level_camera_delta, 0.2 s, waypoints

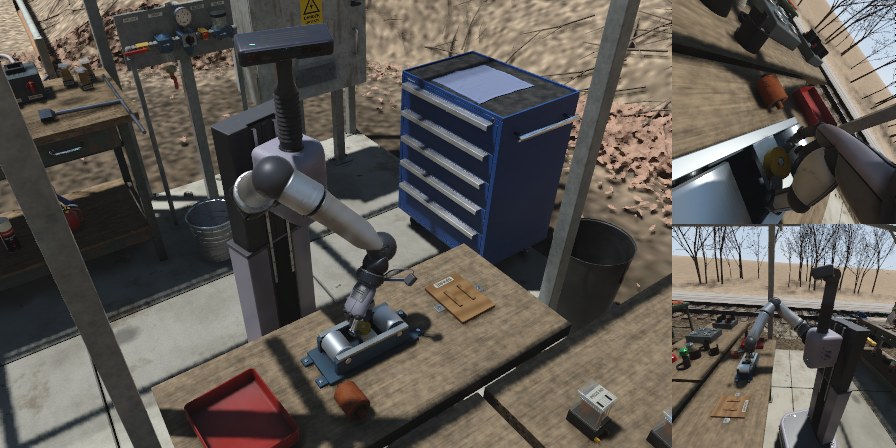R 18 946 874, 0 100 1, -63 1 -78, 18, tips 10 17 92, 16 58 93, 5 38 53, -8 36 47. Base. Camera 1870, -3 59 81, 100 4 0

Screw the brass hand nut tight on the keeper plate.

R502500498499525500485t506523489i502477487m500500501r500500500 B500500500
